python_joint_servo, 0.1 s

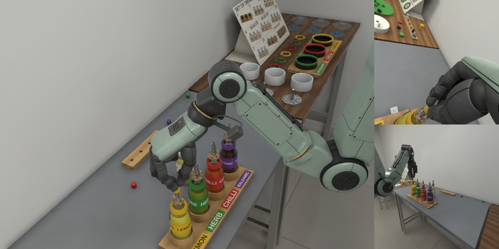R joints -36 5 133 11 -101 -12, 404 306 224, 1 1 -100, 60 80 2, 0, tips 19 48 148, 30 63 149, 8 64 148, -13 50 74. Torso joints 764. Base. Camera -27 702 810, 56 -58 -59, -75 -66 -6
arm.servo_j([-0.631, 0.081, 2.316, 0.186, -1.756, -0.202])
arm.gripper.move(0.000)
arm.move_thumb(0.019, 0.048, 0.148)
arm.move_index(0.030, 0.063, 0.149)
arm.move_middle(0.008, 0.064, 0.148)
arm.move_ring(-0.013, 0.050, 0.074)
torso.move(0.764)
base.move(0.000, 0.000, 0.000)

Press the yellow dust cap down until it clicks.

arm.servo_j([-0.634, 0.062, 2.278, 0.180, -1.717, -0.210])
arm.move_thumb(0.020, 0.052, 0.147)
arm.move_index(0.030, 0.061, 0.149)
arm.move_ring(-0.013, 0.049, 0.075)
torso.move(0.762)
